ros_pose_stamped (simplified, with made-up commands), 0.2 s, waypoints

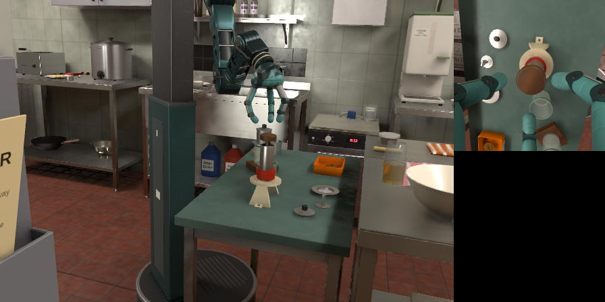R 7 -472 1055, -3 -20 -98, -29 94 -18, 62, tips 0 -39 153, 34 19 152, -35 20 152. Base. Camera -676 -1467 1278, 46 85 -26, 88 -47 3
pose: {position: {x: 0.0071, y: -0.4719, z: 1.0548}, orientation: {x: 0.143, y: -0.984, z: 0.098, w: 0.030}}
gripper: {position: 0.0619}
thumb: {thumb_x: 0.0000, thumb_y: -0.0389, thumb_z: 0.1526}
index: {index_x: 0.0336, index_y: 0.0194, index_z: 0.1522}
middle: {middle_x: -0.0346, middle_y: 0.0200, middle_z: 0.1522}
base: {forward: 0.0000, left: 0.0000, turn_left: 0.000}

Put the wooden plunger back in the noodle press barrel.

pose: {position: {x: 0.0112, y: -0.4464, z: 1.0764}, orientation: {x: 0.139, y: -0.980, z: 0.135, w: 0.042}}
gripper: {position: 0.0719}
thumb: {thumb_x: 0.0000, thumb_y: -0.0437, thumb_z: 0.1525}
index: {index_x: 0.0387, index_y: 0.0223, index_z: 0.1522}
middle: {middle_x: -0.0383, middle_y: 0.0224, middle_z: 0.1521}
base: {forward: 0.0004, left: 0.0000, turn_left: 0.000}
